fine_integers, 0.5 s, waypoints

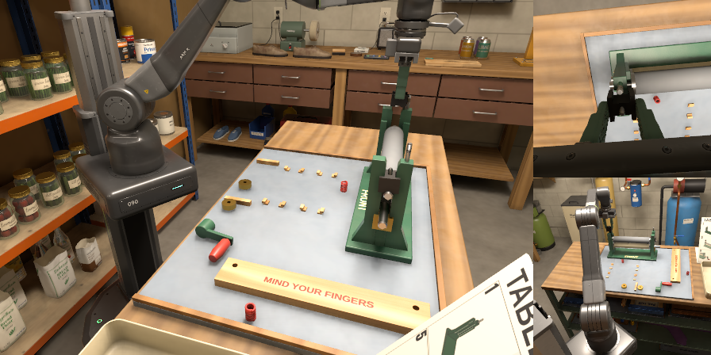R 572 459 242, 0 0 -100, 52 -85 0, 34. Base. Camera 1025 -314 468, -68 56 -47, 64 77 -1
57214,45901,24235,30235,8479,-82,3365,0,0,0

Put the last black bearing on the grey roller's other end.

57014,45954,21320,30250,8486,100,2968,1,-4,0
